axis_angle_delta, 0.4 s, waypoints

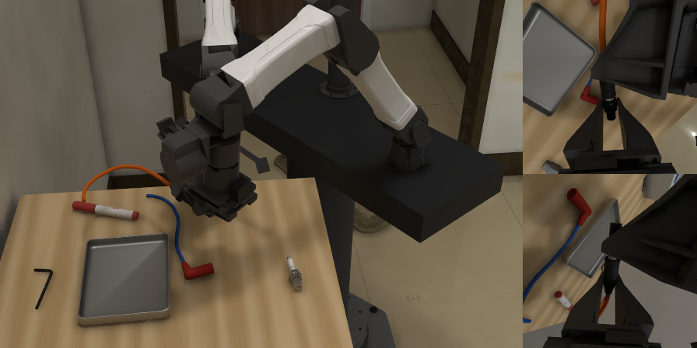R 500 162 122, 86 6 -50, 47 26 84, 18. L 488 210 116, -4 -17 -99, -98 -19 7, 23. Camera 1035 1066 901, -51 -64 -58, -77 63 -2

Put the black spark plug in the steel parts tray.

right position: 0.0 0.2 0.1; rotation: 0.91 0.25 0.34 0.7; gripper: 3.8
left position: 0.2 -0.1 0.1; gripper: 1.3
